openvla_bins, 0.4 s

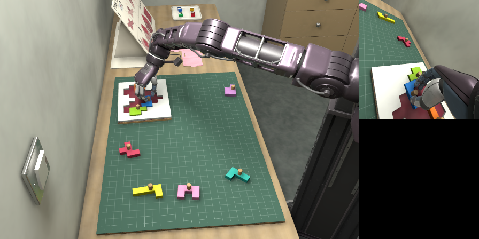R -109 -82 1196, 4 74 67, -76 45 -46, 21, tips 12 22 105, 20 56 105, 6 56 105, -8 34 53, -18 33 48. Base. Camera 788, -1 -74 -67

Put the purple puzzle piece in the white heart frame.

128 116 117 128 124 133 71 128 128 128 128 128 128 128 128 128 128 128 129 128 128 129 128 128 128
